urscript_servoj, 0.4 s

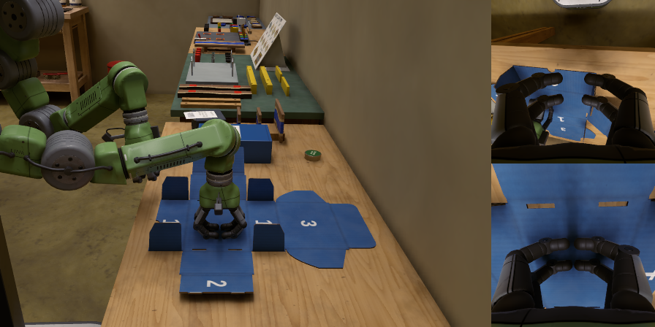R joints -16 1 56 41 138 122 -25, 538 -68 -5, 2 0 -100, -100 2 -2, 5, tips 18 -12 126, 18 9 126, -18 9 126, -18 -9 126. L joints -21 -35 52 110 127 148 52, 358 59 82, 17 -19 -97, 5 98 -18, 29, tips 18 22 131, 18 -22 131, -18 -22 131, -18 22 131. Torso joints 675. Base. Camera 516 -962 603, 8 90 -42, 100 -7 4
servoj([-0.2785, 0.0260, 0.9802, 0.7241, 2.4058, 2.1225, -0.4350]) # right
rq_move(246) # right
set_thumb([0.018, -0.012, 0.126]) # right
set_index([0.018, 0.009, 0.126]) # right
set_middle([-0.018, 0.009, 0.126]) # right
set_ring([-0.018, -0.009, 0.126]) # right
servoj([-0.3694, -0.6155, 0.9083, 1.9116, 2.2108, 2.5915, 0.9112]) # left
rq_move(197) # left
set_thumb([0.018, 0.022, 0.131]) # left
set_index([0.018, -0.022, 0.131]) # left
set_middle([-0.018, -0.022, 0.131]) # left
set_ring([-0.018, 0.022, 0.131]) # left
set_torso([0.675])
set_base([0.000, 0.000, 0.0000])

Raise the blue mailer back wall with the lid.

servoj([-0.2787, 0.0293, 0.9522, 0.7171, 2.4210, 2.1010, -0.4229]) # right
rq_move(225) # right
set_thumb([0.018, -0.015, 0.130]) # right
set_index([0.018, 0.015, 0.130]) # right
set_middle([-0.018, 0.015, 0.130]) # right
set_ring([-0.018, -0.015, 0.131]) # right
servoj([-0.3774, -0.6281, 0.8918, 1.9369, 2.2176, 2.5826, 0.9254]) # left
set_thumb([0.018, 0.023, 0.131]) # left
set_index([0.018, -0.022, 0.130]) # left
set_ring([-0.018, 0.022, 0.130]) # left
set_torso([0.674])
